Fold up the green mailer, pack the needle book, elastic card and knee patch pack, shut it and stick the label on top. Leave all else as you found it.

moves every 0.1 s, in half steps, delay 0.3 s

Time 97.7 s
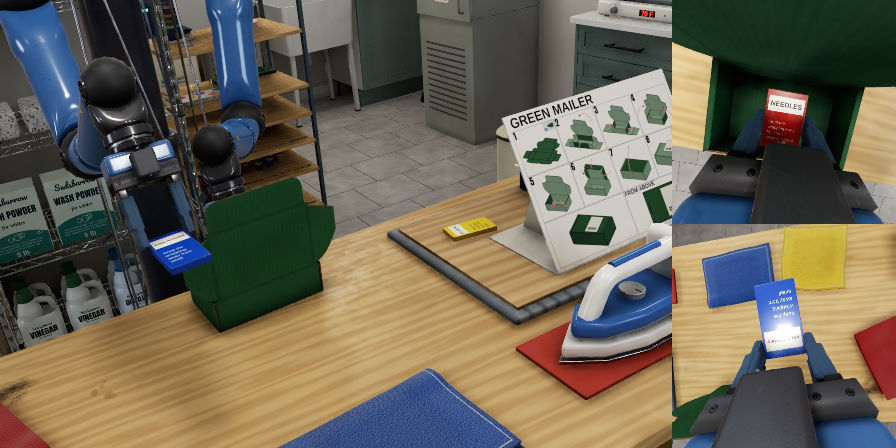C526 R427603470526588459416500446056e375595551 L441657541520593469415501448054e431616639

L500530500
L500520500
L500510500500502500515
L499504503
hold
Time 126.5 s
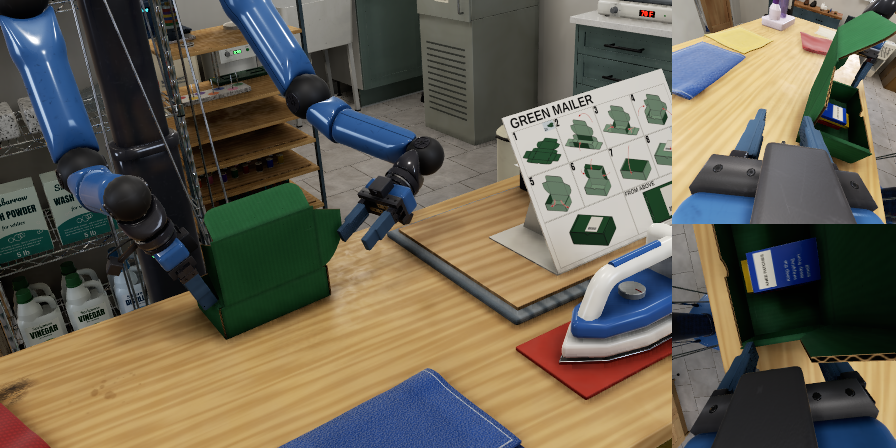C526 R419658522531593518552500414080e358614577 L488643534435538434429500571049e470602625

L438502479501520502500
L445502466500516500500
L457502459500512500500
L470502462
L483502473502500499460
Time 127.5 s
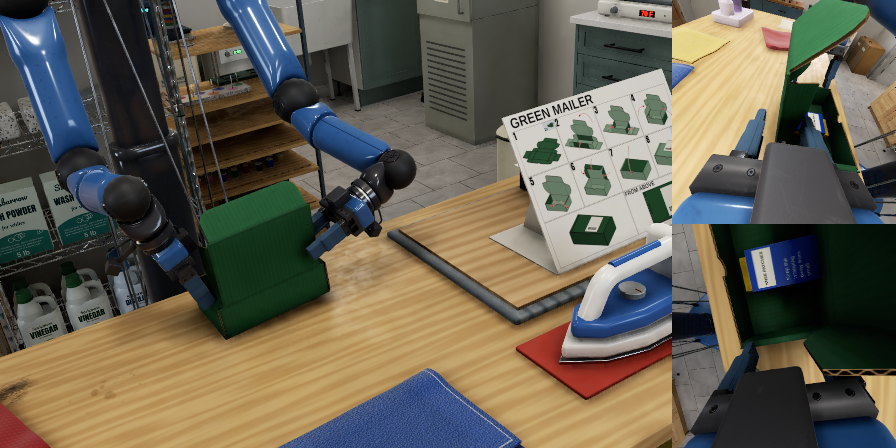C526 R419658522530594518551500414080e358614577 L466644530421538452448500586048e465601618

L501502497500500500500
hold
hold
hold
L502502495500496500540
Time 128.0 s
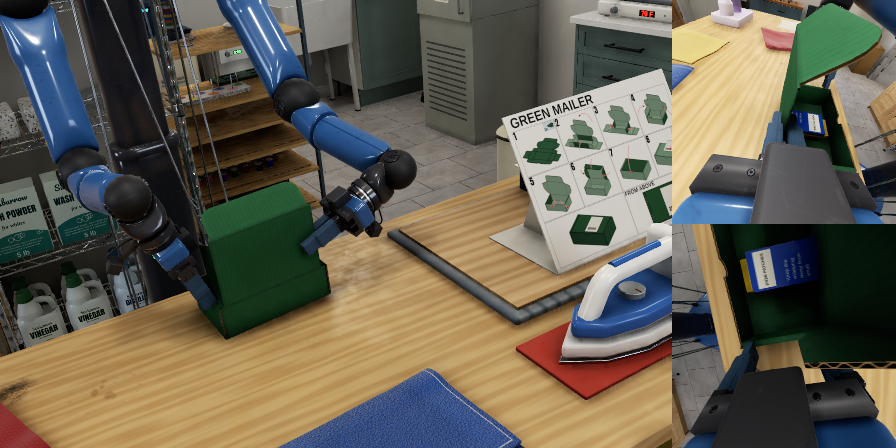C526 R419658522530594518552500414080e358614577 L466644530420537453449500586008e466601618

L502502495500494500540
L502502495500494500540
L502502495500494500540
L502502495500496500538
hold
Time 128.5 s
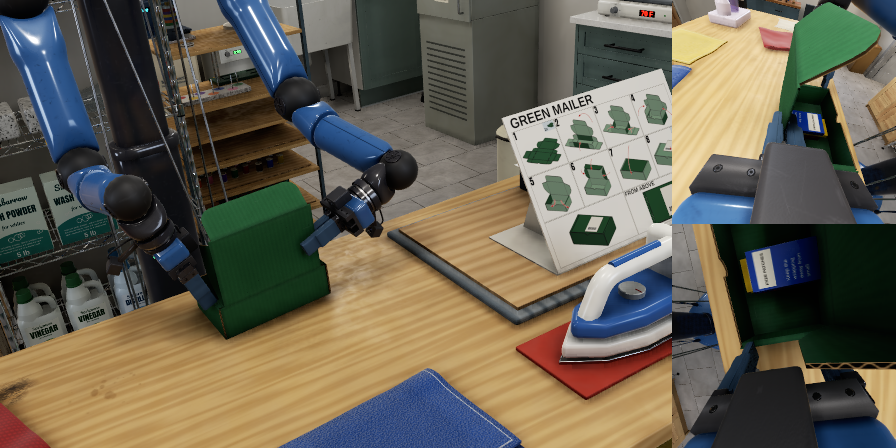C526 R419658522530594518552500414080e358614577 L466643530420538453450500586008e466601618

L500502496500498500500
hold
L511498503
L528488514
L551478527
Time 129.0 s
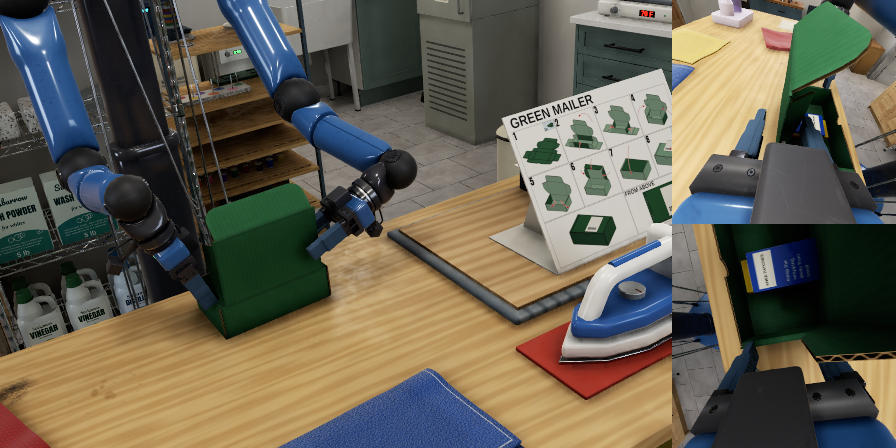C526 R419658522530594518552500414080e358614577 L467643530421537452448500586050e465601618

L568470538
L562464539500498491500
L539458529496496475500
L520456523493494463500
L510452518492490452500
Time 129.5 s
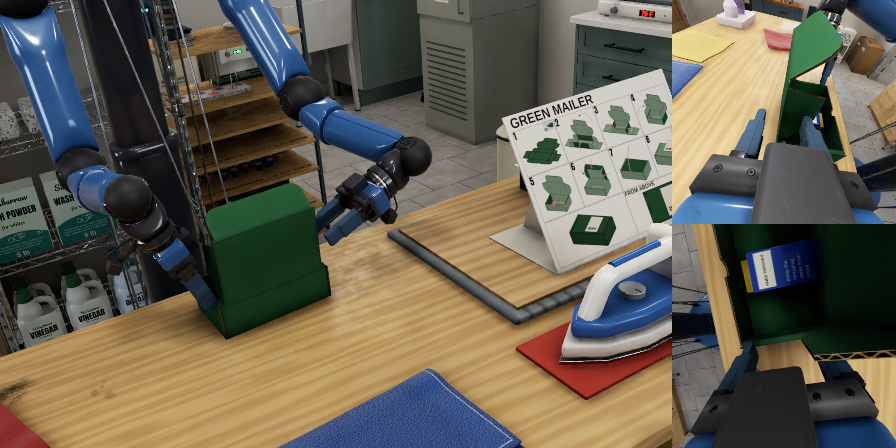C526 R419658522530594518552500414080e358614577 L477639536421538451448500585050e469601621

L502446512491488446500
L496442509490488439500
L494440506490486435500
L479446486495482437500
L456458458502474442500
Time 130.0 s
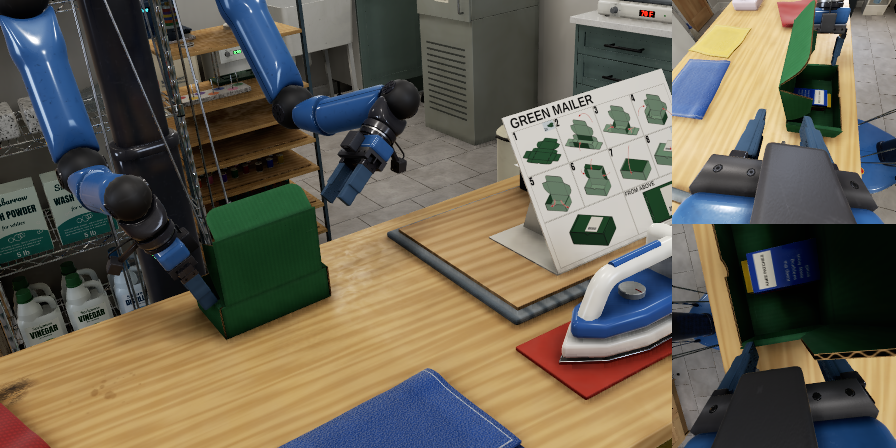C526 R419658522530594518552500414080e358614577 L483625543444560443446526580050e461609632

L443470438505470447500
L437474430507468451500
L438480436507470455500
L440490448508472459500
L446508472504480470500
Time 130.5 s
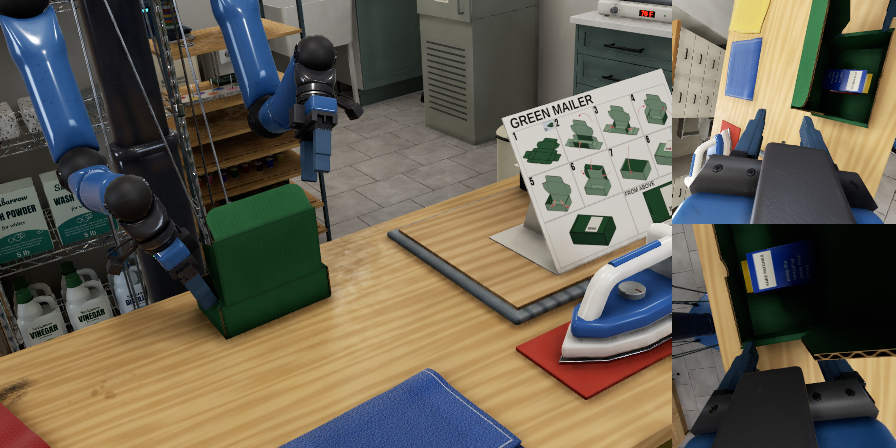C526 R419658522530594518552500414080e358614577 L474612537498577436456557569050e446613633

L466528509501490486500
R499520503 L478540535
L476542540501500502500
L477544537504500503500
L477550533506502503500
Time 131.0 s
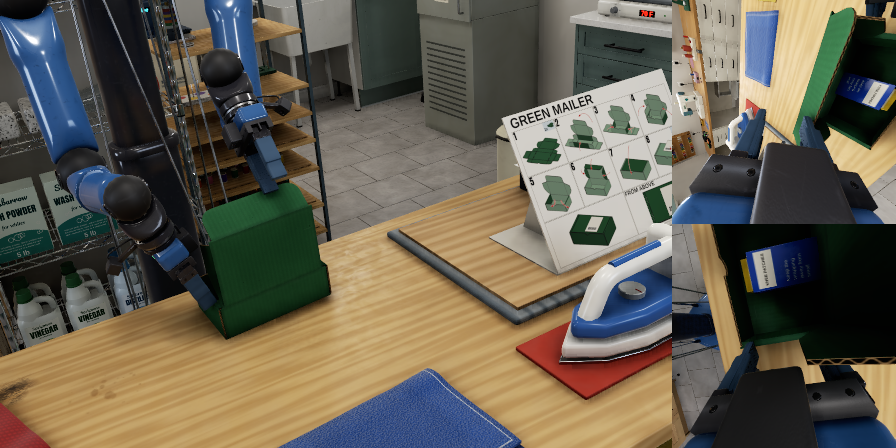C526 R419658522530594518551500414080e358614578 L459611529535574443461567563050e434613628

L478554530507500505500
L478556530510500506500
L480556527512500509500
L485558522515500510500
L487554514515500510500
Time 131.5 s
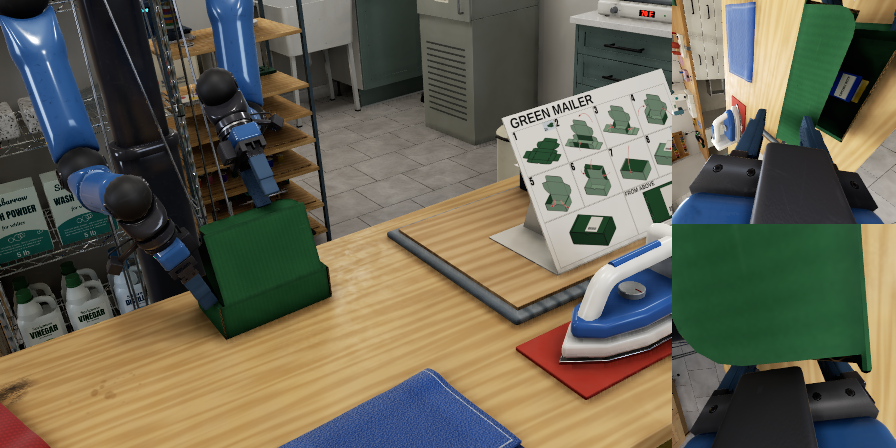C526 R419658522530594518551500414080e358614577 L452625541533577446459563566050e432617644

L492546507514500508500
L496542502511500508500
L500540496510500506500
L502540492507500505500
L505538488506500503500
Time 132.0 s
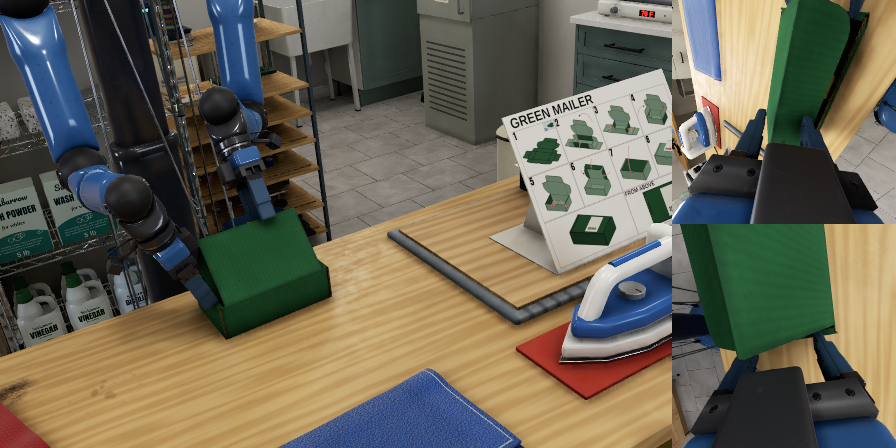C526 R419658522530594518551500414080e358614577 L449637547527585456455552573050e432618646

L505538488506500503500
L504534491506500503500
L503528494505500504500
L502522495504500503500
L502514495
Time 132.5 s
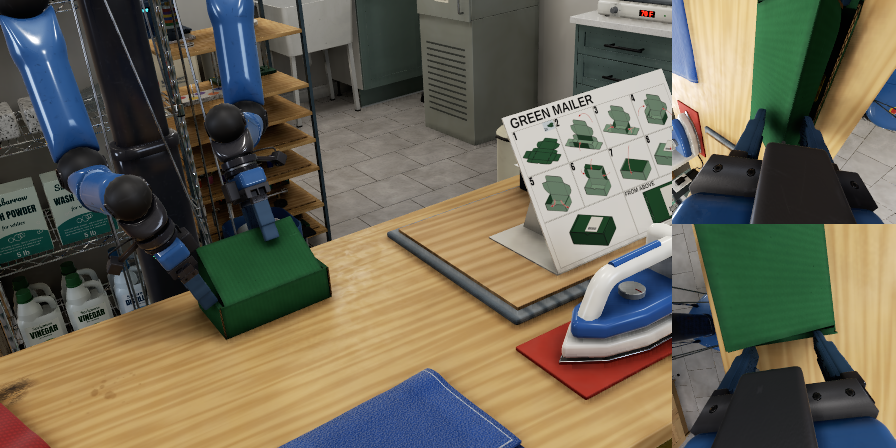C526 R419658522530594518551500414080e358614577 L449647547523590463453544577050e433617645

hold
hold
hold
L502504492509498504500
L502506495517498511507
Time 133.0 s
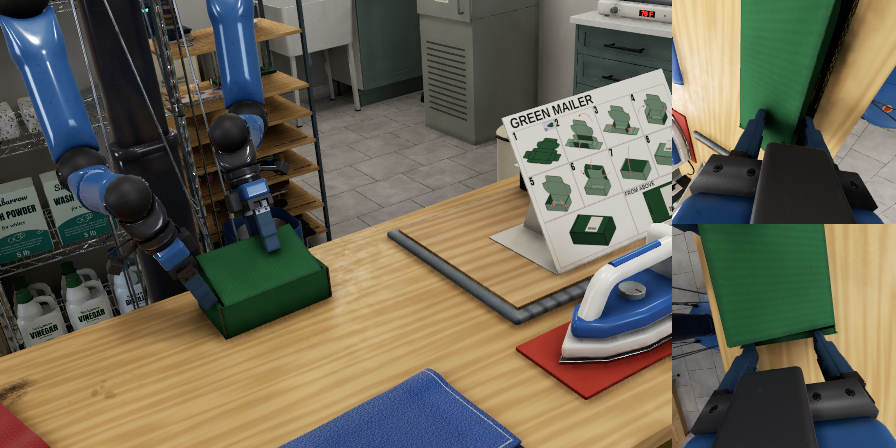C526 R419658522530594518551500414080e358614577 L448652547521592466453540578051e433617644

L498508501521500514500
L493512508521500514509
L488510516518500513500
L486506521515500510500
L486508524513500507500
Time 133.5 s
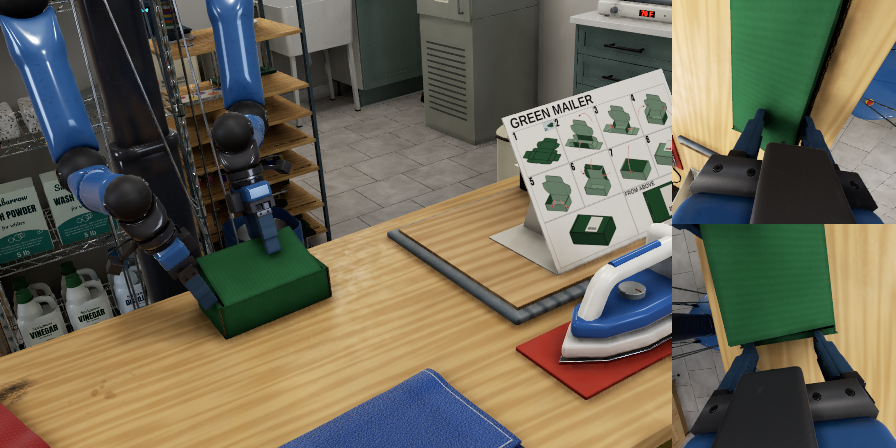C526 R419658522530594518551500414080e358614577 L448653548514596477450527582056e434616639

L486512521510500506500
L491518512
L494522506
L496520502
L500518500
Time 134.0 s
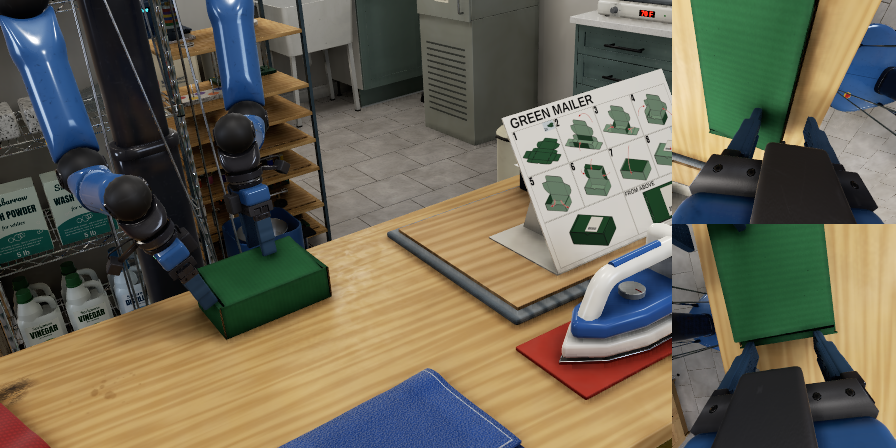C526 R419658522530594518551500414080e358614577 L444655554508599488448515584061e434616638

L501514497
L501512497
L501508497
hold
hold
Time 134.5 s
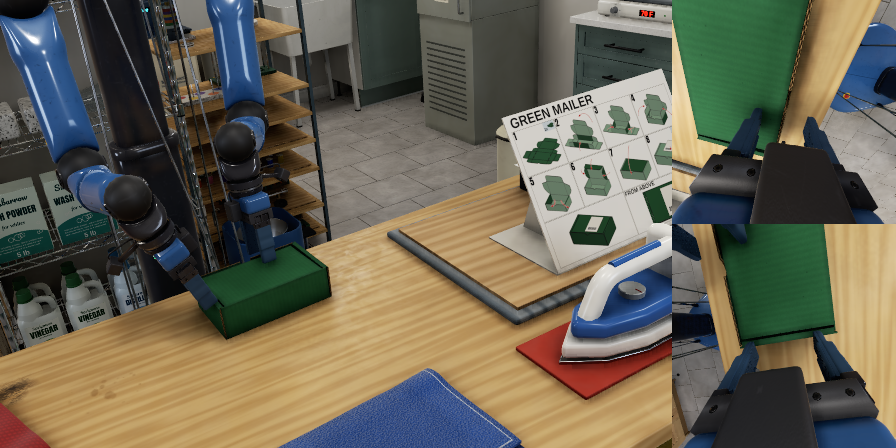C526 R419658522530594518551500414080e358614577 L443659555507599488448515584060e434616640

R496494502 L501484497
R496470502 L502458499
R502446499 L509432504499492503500
R500442500 L521426518497482506497
R499464503 L544444542489462513500
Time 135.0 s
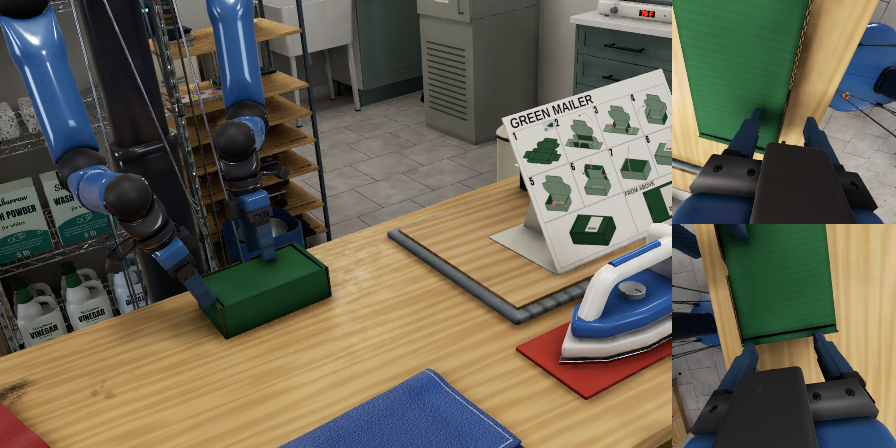C526 R419655523529594518551500414080e358614578 L444655555507599488448514584060e434616639

R499488503 L564470563485444518500
L575482571483436519496
R503500501 L578484567483434519496
L578486564482434521500
L580486563480436522497
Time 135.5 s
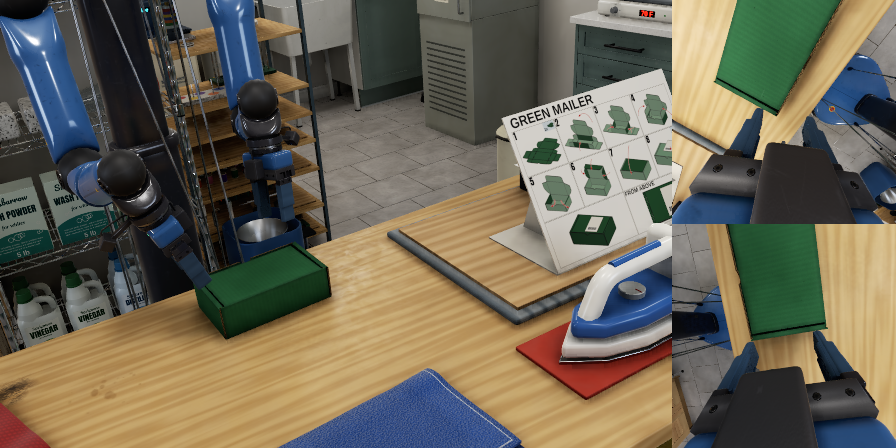C526 R419647523529594518551500414080e359613576 L455642565502598480422514561056e436617645

L583488557479438520500
L586490553477440521500
L591492551476442522500
L596494546474442523495
L598496542472442524500
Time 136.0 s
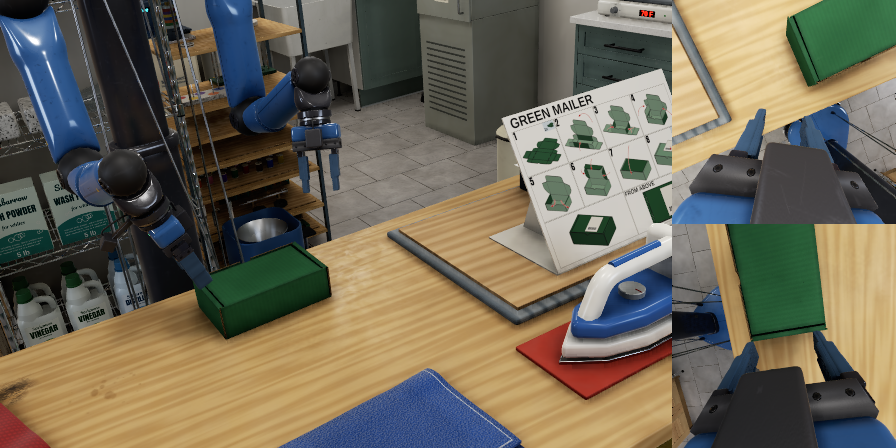C526 R419647523529594518551500414080e359613576 L480638583499591459400497497050e432619661

L601496543472444524500
L601494543474444523500
L601494543474442523495
L600494546472442524500
L601494547471444522500
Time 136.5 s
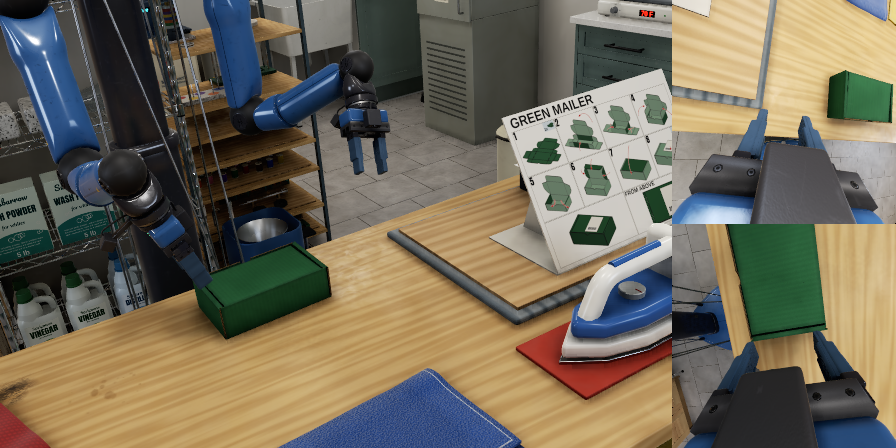C526 R419647523529594518552500414080e359613576 L504636595505580440416471454045e432619661

L603494547473444522500
L603494547474442523495
L603494547472442524500
L604496548472444524500
L605496550474444523500
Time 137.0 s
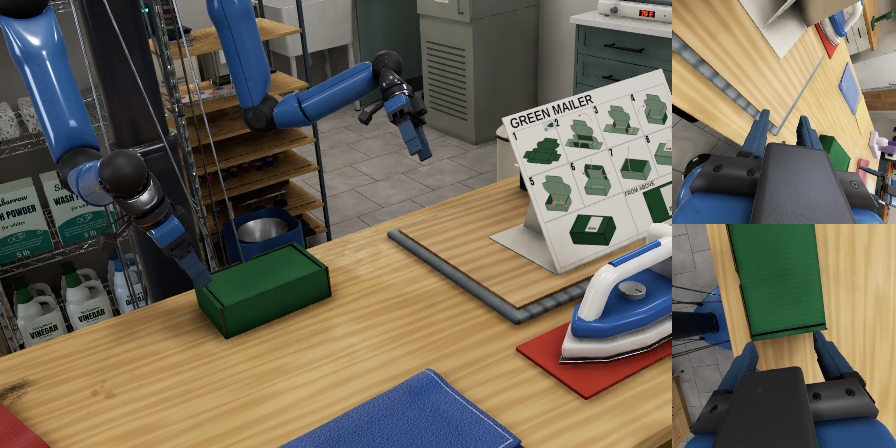C526 R419647523529594518552500414080e359613576 L535634609527564428465437431036e442618660

L602494549474442523496
L603496551472442524500
L597496549474444523500
L579496541480454518500
L556498528486468512500
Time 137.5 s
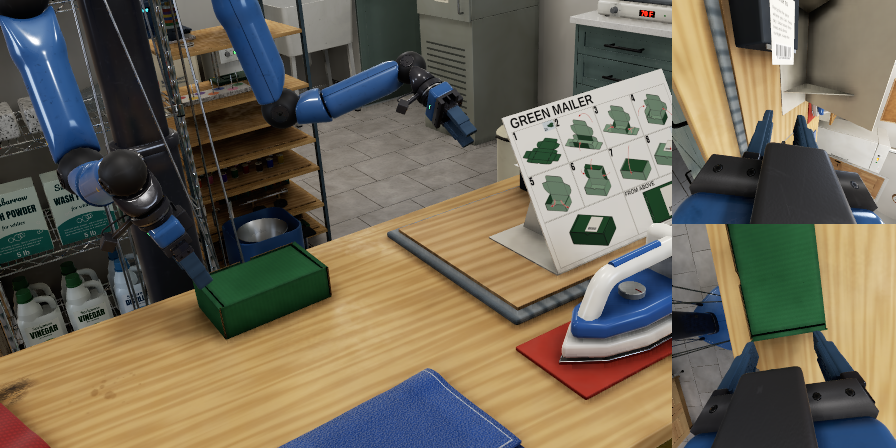C526 R419647523529594518552500414080e359613576 L560633621549555432513419443032e452617661

L530500513492484507500
hold
hold
hold
hold
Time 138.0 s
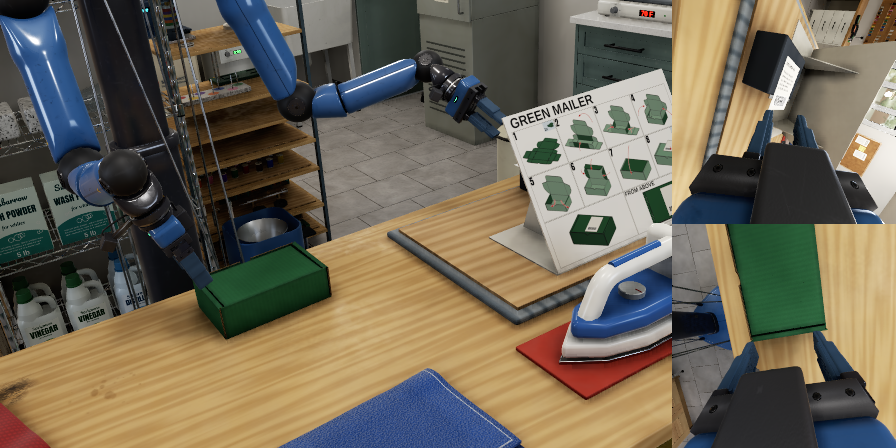C526 R419647523529594518552500414080e359613576 L577633630561553441538415464032e461614662

L500514488494500494500
L502530474486502487500
L500544462481504481500
L499550457478504476500
L507548458480504479500
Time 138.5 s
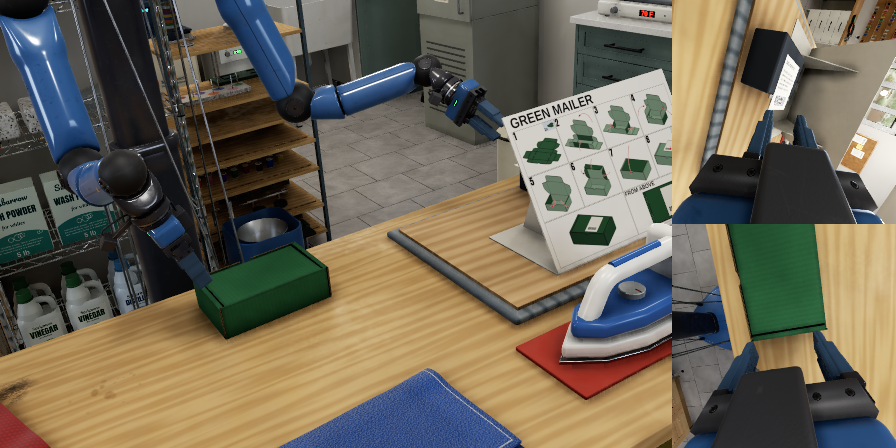C526 R419647523529594518552500414080e359613576 L576635628563549439535413466032e461614661

L516538462485502485500
L521526463
L524518469498500496500
L524510473
L522508477
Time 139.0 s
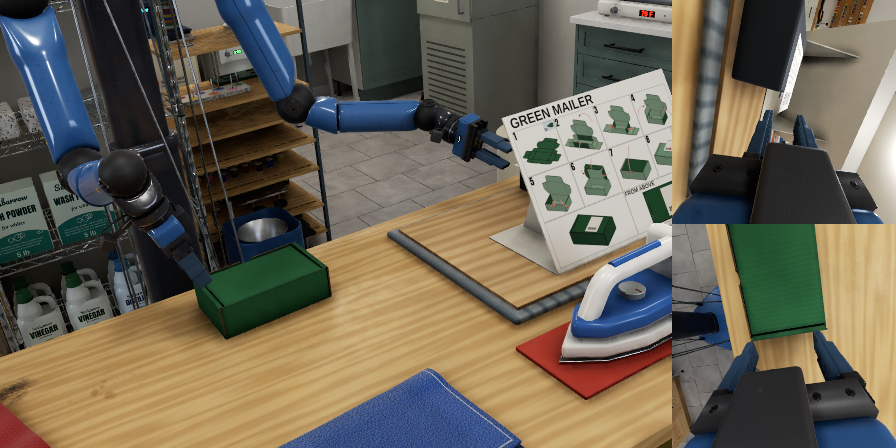C526 R419647523529594518552500414080e359613576 L579647616567527431519404481032e461614660

L511504487
L503500496
hold
L498498501500500500468
hold
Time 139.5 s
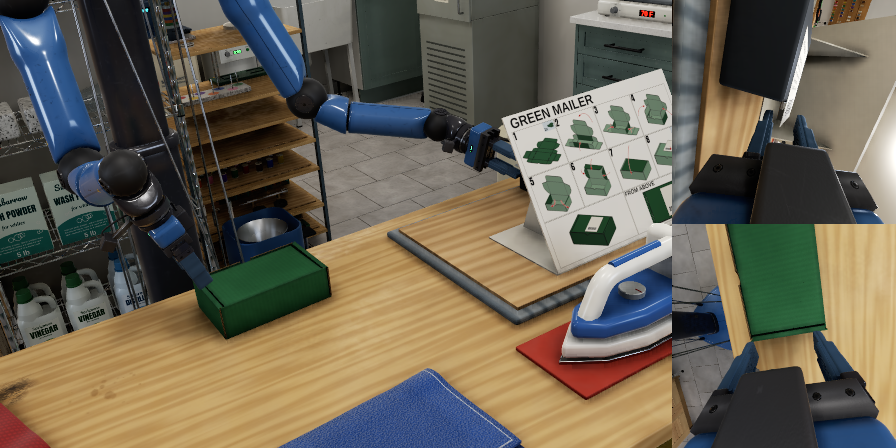C526 R419647523529594518552500414080e359613576 L584649611567526431518403481032e468611658

L500500500
hold
hold
hold
hold
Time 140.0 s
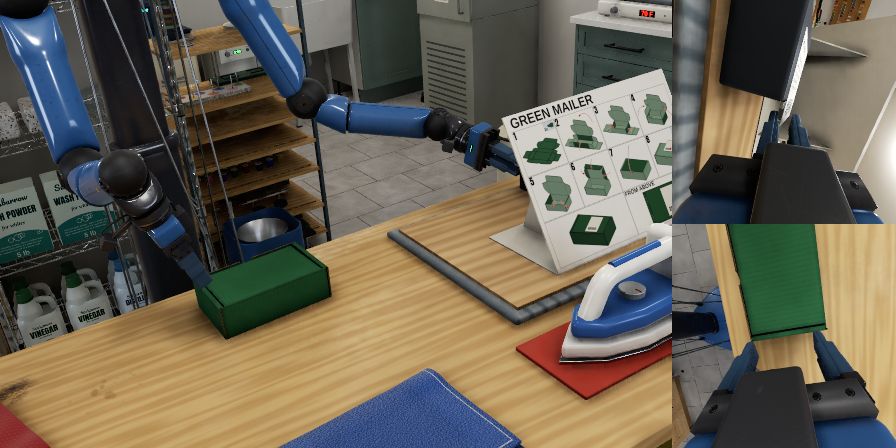C526 R419647523529594518552500414080e359613576 L584649611567526431518404481010e468611658

hold
R516494496498500501492 L500498500
R535486490498498501476 L501488502
R557478483496496502500 L503474501
R571474480496496502460 L504468503
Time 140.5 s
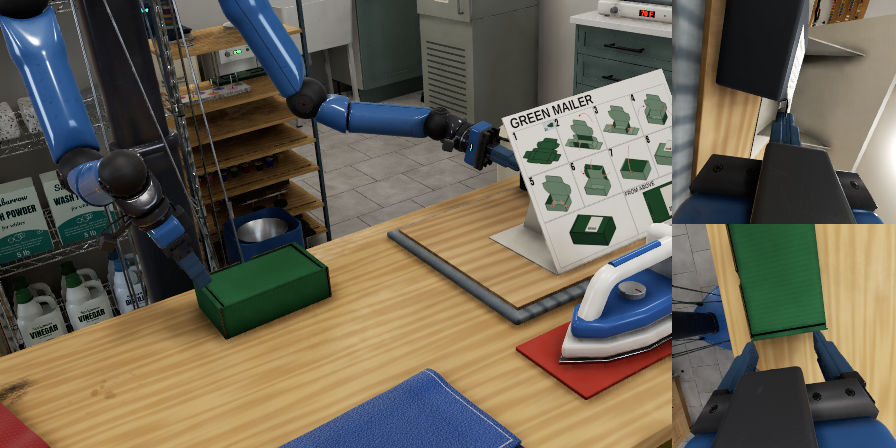C526 R419647523529594517551500414080e359613576 L584648611567526431517403481000e468611658

R579470478496496502460 L501456502
R581468477495496503460 L496446502
R579468478495496503466 L474442503500506500500
R575470479496496502473 L447442499498512501500
R559476484496496502500 L421456479498522501500
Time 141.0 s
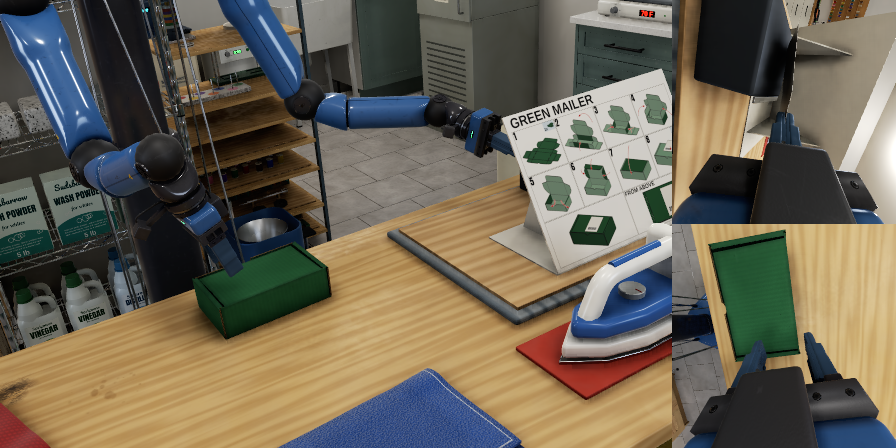C526 R437641517526595516554499416049e370607568 L585639611567526431518404481000e466612658

R542482489 L403474460498530501500
R519490494 L396484447498532501500
L395488445498534501500
L395490445496534502500
R500500500 L397492445496534500500
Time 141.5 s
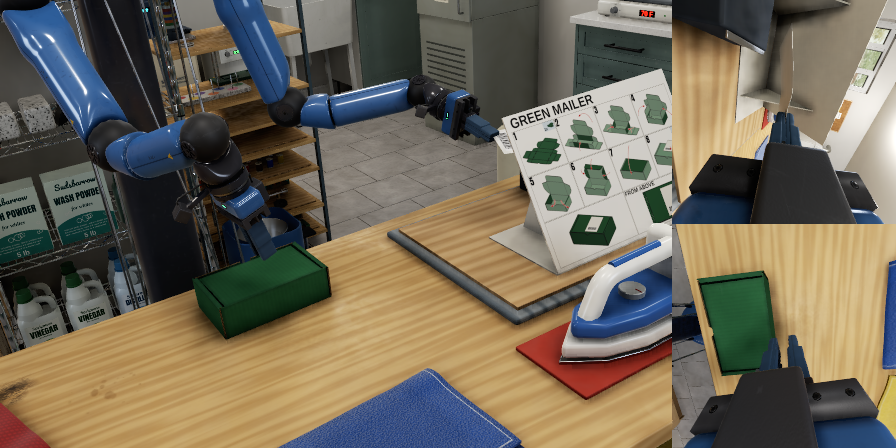C526 R454634512524596514557498418015e384595559 L563628604551527419515404478000e453616659

L396498443496536500500
L398502442496536500500
L398504442494534501500
L398504442494534501500
L396506443493536499500
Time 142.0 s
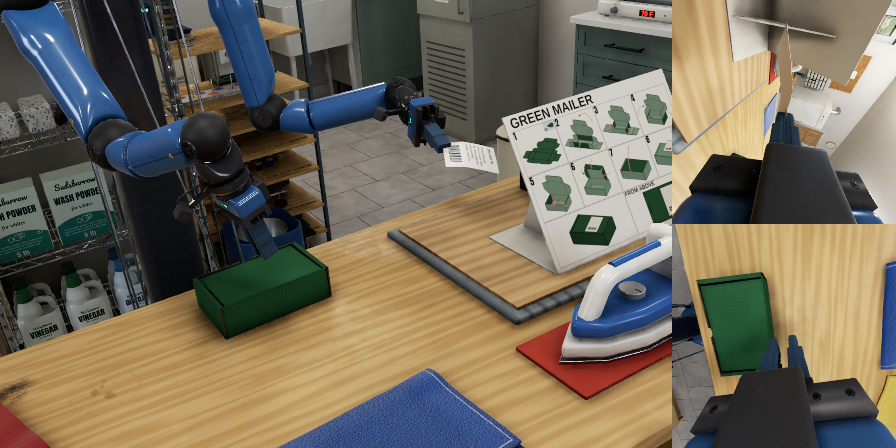C526 R454634512524596514557497418015e384596559 L537627591526525407510403477000e444618659

L398504442493536499500
L399506444496534500500
L399506444496534500500
L399508444493536499500
L400512443491536500500
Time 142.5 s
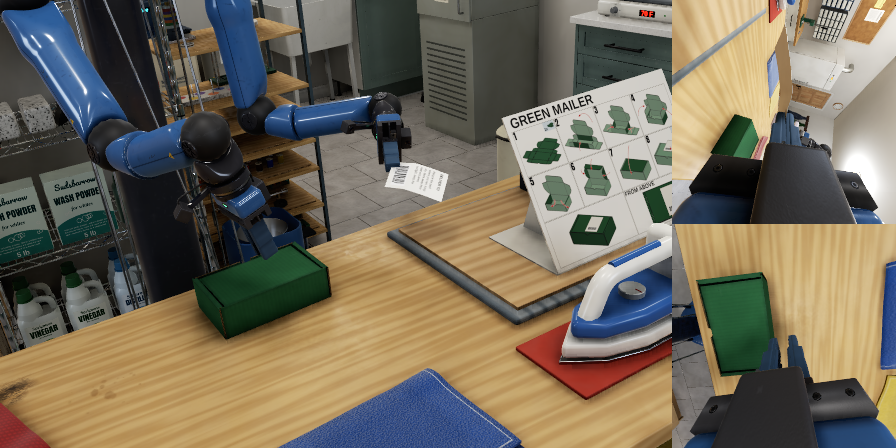C526 R454634512524596514557497418015e384596559 L509628575496520402503402479000e437619659

L404518441492536502500
L407522439492536502500
L411528437489536501500
L416530438489536501500
L431526449491530500500
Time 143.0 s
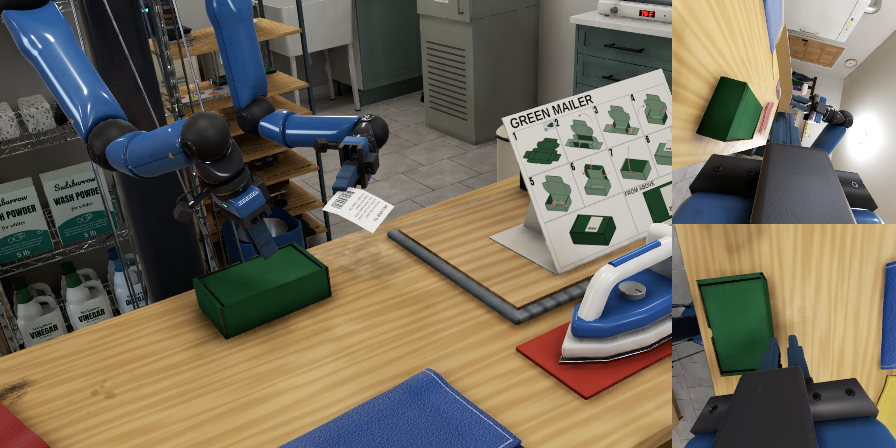C526 R454634512524596514557497418015e384596559 L482632559464515408498401485000e436619658

L450518463494522501500
L473510480496512500500
hold
hold
hold
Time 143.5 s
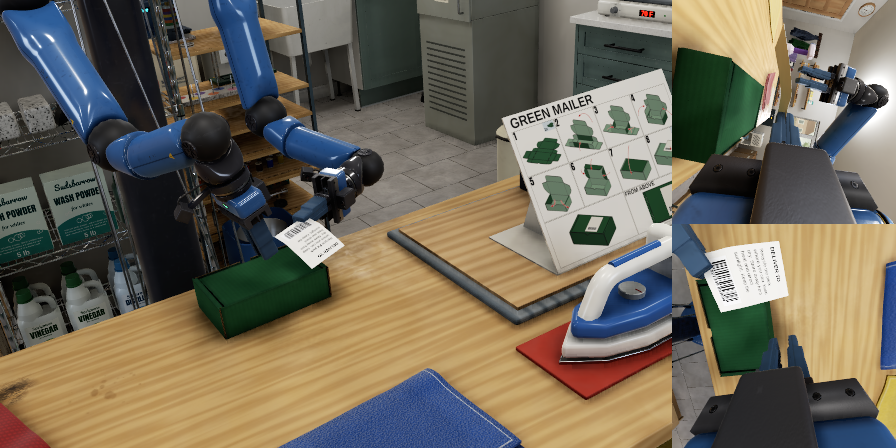C526 R454635512524596514557497418015e384596559 L464638546441507420496400494000e443617649

B499500499
B490501494
B476502485
B466503478
B465503478
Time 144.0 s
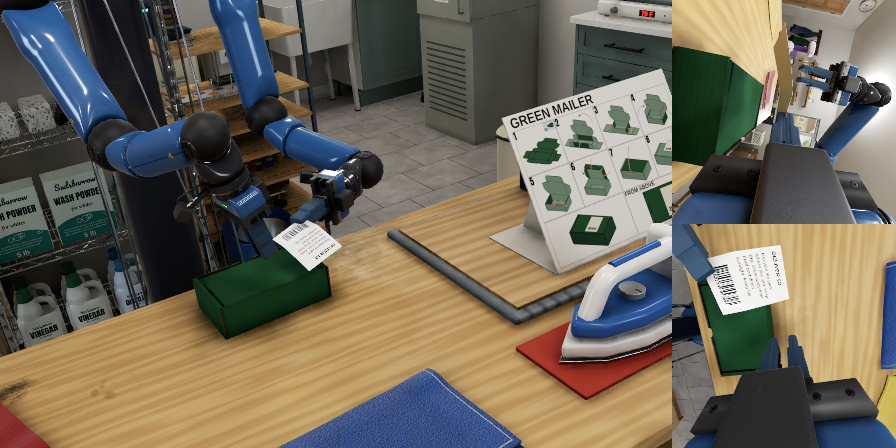C526 R452635513524596514556498417015e383596561 L463639546440507420496400494000e443617650

B474503484
hold
hold
hold
hold
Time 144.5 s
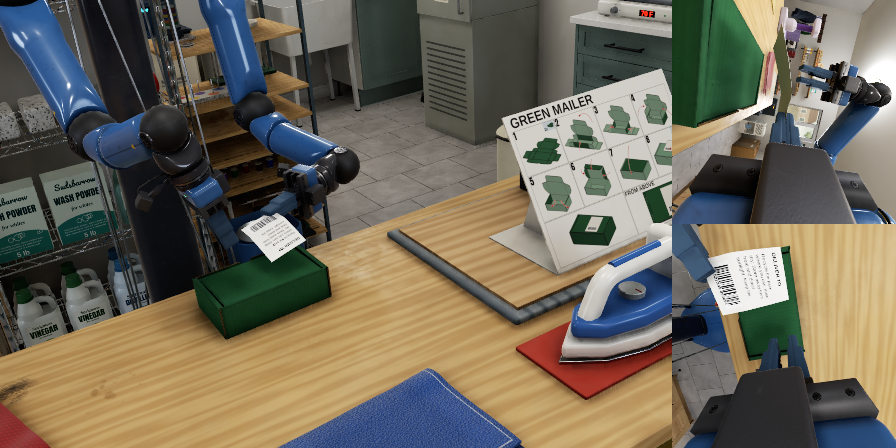C526 R435633524526596511551496414015e371596573 L448637556435507424495400496000e437617658

hold
hold
hold
hold
hold
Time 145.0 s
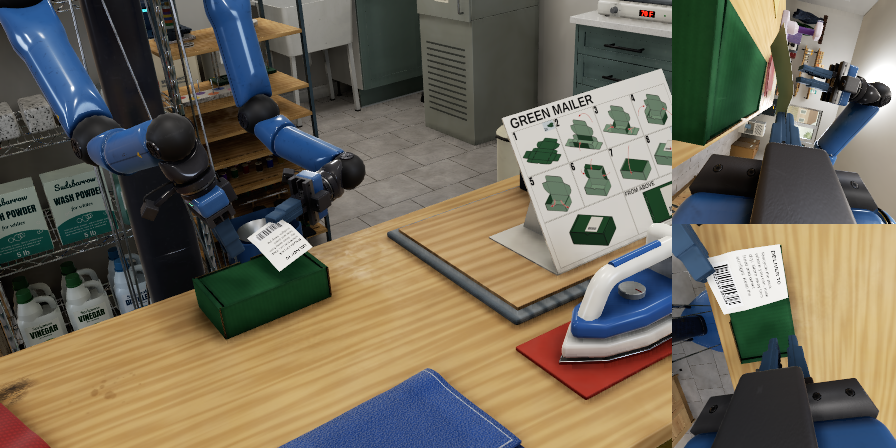C526 R438635520525596512551498414015e372596573 L451639552435507424496400494000e437617657

hold
R519516506 L494520489497502504500 B500500500
R533524523 L482534487496502505500
R545532537 L476542490496502505500
R555538543500502500500 L478546494496502502500
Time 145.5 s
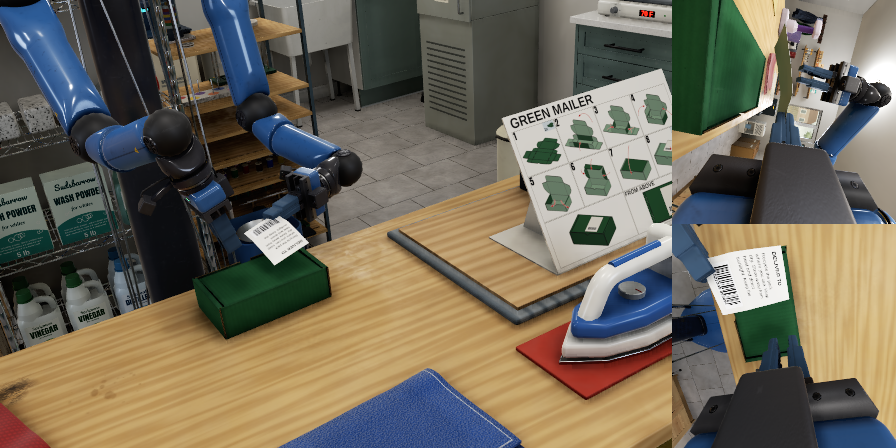C526 R438635521525596512551497414015e371596573 L450639553435507424496400495000e437617658

R558546539 L486542496502502499500
R553550530 L495536498508500493500
R532552517 L500530500510500493500
R511552508 L499522503508500493500
R499540503 L497510504504500495500
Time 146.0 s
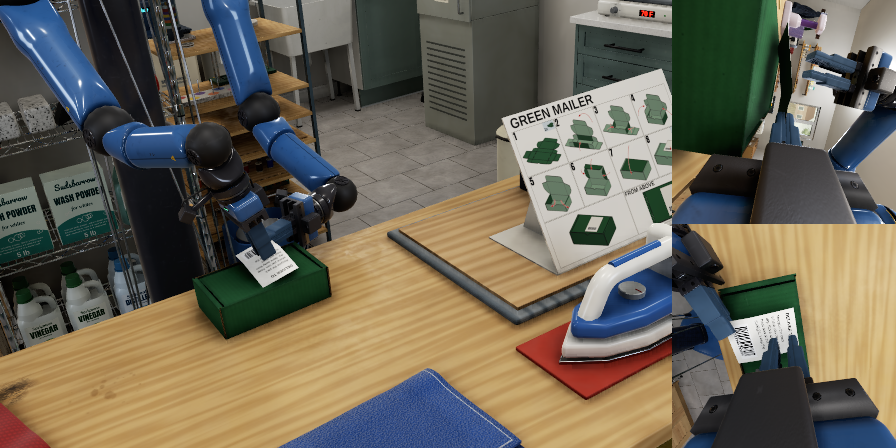C526 R452646531525596512551498414015e377594577 L444650551433504426497400496000e439616653

R498526501 L496502502
R498516501
R500516500
hold
hold
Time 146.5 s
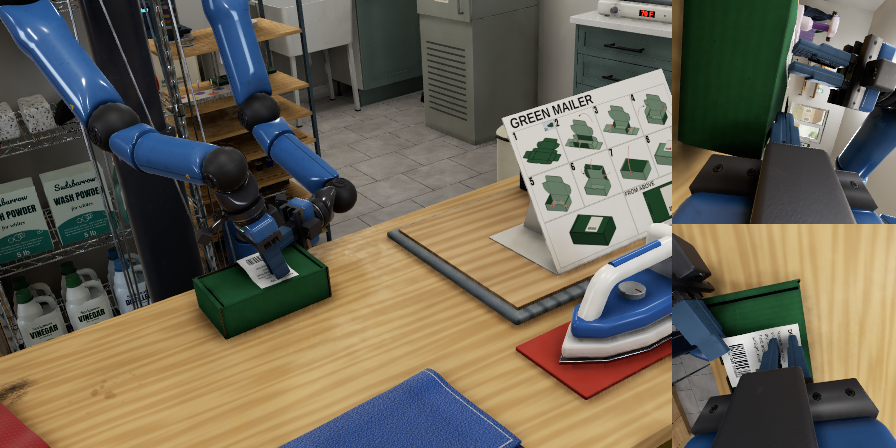C526 R455656533525596512551498414015e380593577 L444654551434511426493401492000e439616653

L500498500
L500494500
L498492501
R500516500 L498492501500502500514
hold
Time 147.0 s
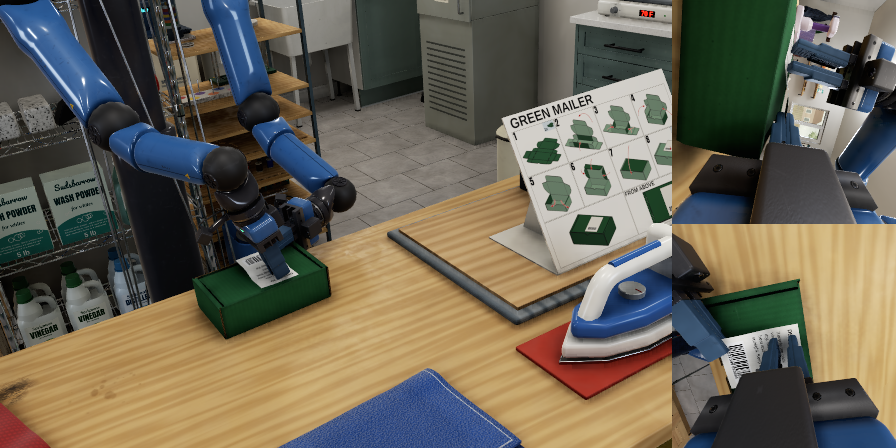C526 R455656533525596512551498414014e380592577 L444654551434511426493401492000e439616653

hold
hold
R498516501
hold
L504500500
